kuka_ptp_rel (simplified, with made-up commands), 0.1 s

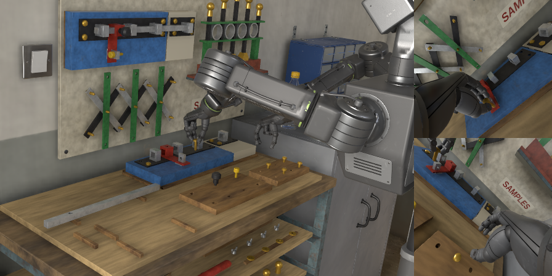R joints 110 46 -126 123 47 -60 94, 507 -162 110, 4 0 -100, 100 -1 4, 39, tips 13 14 105, 20 65 106, 5 65 106, -8 34 55, -18 33 50. L joints 106 23 -118 92 64 -56 82, 610 65 140, 2 0 -100, -100 1 -2, 9, tips 13 -29 105, 20 -51 105, 5 -51 105, -9 -36 47, -18 -35 43. Torso joints 703. Base. Camera -391 1265 636, 60 -74 -30, -76 -64 9

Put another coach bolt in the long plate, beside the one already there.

R: PTP_REL {A1 -2.05, A2 0.12, A3 0.50, A4 -0.24, A5 -1.74, A6 -0.32, A7 0.39}
R: GRIP(38.8)
L: PTP_REL {A1 -1.00, A2 0.12, A3 0.29, A4 -4.66, A5 2.42, A6 1.84, A7 -5.11}
L: GRIP(0.0)
